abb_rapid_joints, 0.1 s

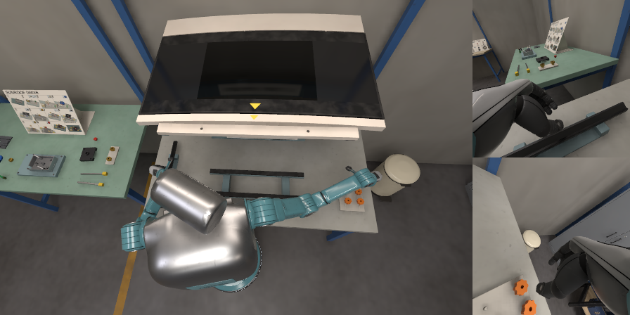R joints 14 39 76 76 -1 -77 -6, 168 -818 141, -9 -5 -99, 26 -97 3, 28, tips 15 17 125, 16 76 126, 6 44 74. L joints 19 21 -31 121 -21 -105 111, 483 245 130, 52 -12 -85, -24 -97 -1, 23, tips 15 -28 124, 22 -66 125, 4 -65 126. Torso joints 332. Base. Camera -134 -179 1336, 44 0 -90, -17 -98 -8
T_ROB_R: MoveAbsJ [14.3,39.1,76.5,76.1,-1.5,-77.2,-6.3], vmax, fine, tool0;
T_ROB_R: g_MoveTo 28.0;
T_ROB_R: Set_thumb [14.9,17.0,124.6];
T_ROB_R: Set_index [15.6,76.3,125.7];
T_ROB_R: Set_middle [6.1,43.6,73.9];
T_ROB_L: MoveAbsJ [19.4,21.3,-31.5,120.6,-21.1,-104.5,110.9], vmax, fine, tool0;
T_ROB_L: g_MoveTo 23.1;
T_ROB_L: Set_thumb [15.2,-27.6,124.3];
T_ROB_L: Set_index [21.5,-66.0,125.0];
T_ROB_L: Set_middle [3.8,-65.4,125.5];
Set_torso [332.1];
Set_base [0.0,0.0,0.0];

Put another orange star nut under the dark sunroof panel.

T_ROB_R: MoveAbsJ [13.4,36.8,80.8,72.6,2.0,-72.8,-7.5], vmax, fine, tool0;
T_ROB_R: g_MoveTo 27.7;
T_ROB_R: Set_thumb [14.8,16.5,124.8];
T_ROB_R: Set_index [15.6,76.2,125.7];
T_ROB_R: Set_middle [6.3,43.5,74.0];
T_ROB_L: MoveAbsJ [19.4,21.3,-31.5,120.5,-21.1,-104.5,110.9], vmax, fine, tool0;
T_ROB_L: Set_thumb [15.6,-28.2,124.2];
T_ROB_L: Set_middle [4.1,-65.4,125.5];
Set_base [-0.1,0.0,0.0];
